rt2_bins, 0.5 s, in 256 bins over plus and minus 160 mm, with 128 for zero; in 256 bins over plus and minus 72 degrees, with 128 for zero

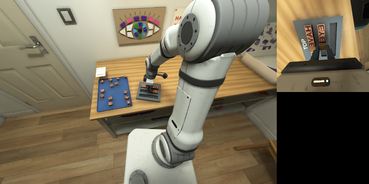R 447 88 64, 0 0 -100, -99 13 0, 23. Camera -3 152 620, 59 2 -80, 3 -100 0

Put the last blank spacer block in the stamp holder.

0 128 127 109 128 128 128 167
